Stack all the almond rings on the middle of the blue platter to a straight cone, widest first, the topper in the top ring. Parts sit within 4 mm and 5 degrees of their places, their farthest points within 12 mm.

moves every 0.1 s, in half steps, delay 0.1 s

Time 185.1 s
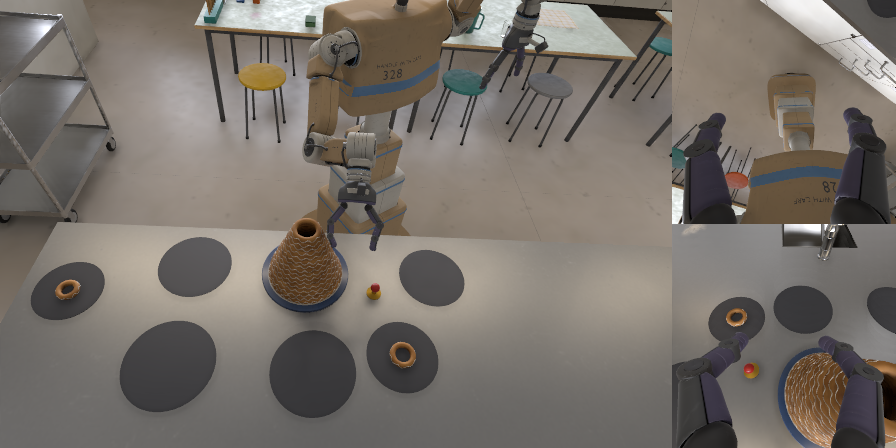C551 R534694391499561421400500501078t500452646i500547647e513696484 L635646514500600499418500443126t500575646i500426647e624591580

R578560473492476500500
R570568477494476500500
R566576479494476500500e555518535
R556584483492476500500e536516531
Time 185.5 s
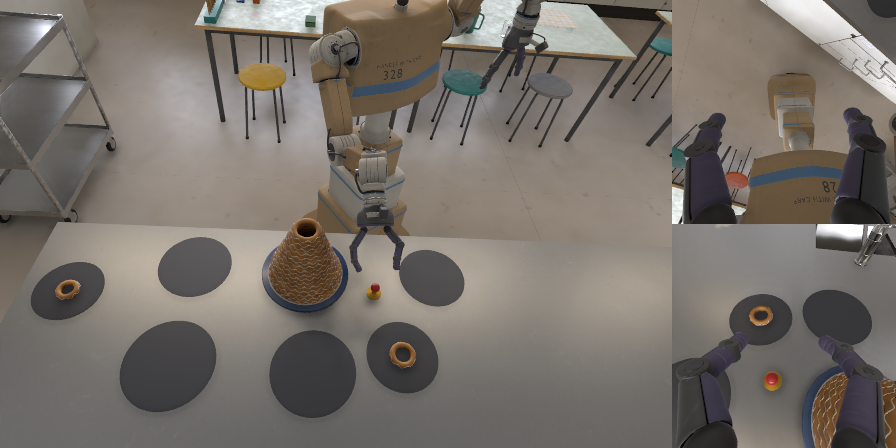C551 R550708384513558419401500484078t500452646i500547647e528701491 L635646514500600499418500443126t500575646i500426647e624591580

R544588489492478498500e522514524
R530578496494482498500e510512518
R516564502496488498500
R506534504498494498500
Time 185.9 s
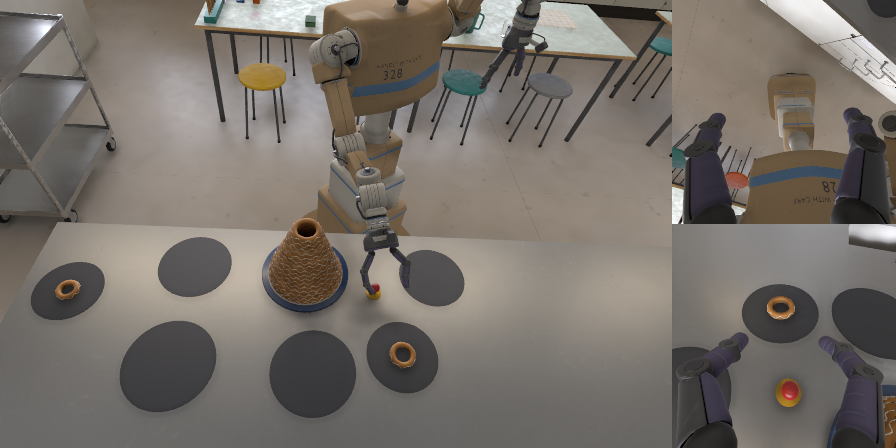C551 R557724382523555420404500472078t500452646i500547647e530704496 L635646514500600499418500443126t500575646i500426647e624591580

R502510504
hold
hold
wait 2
B502497502
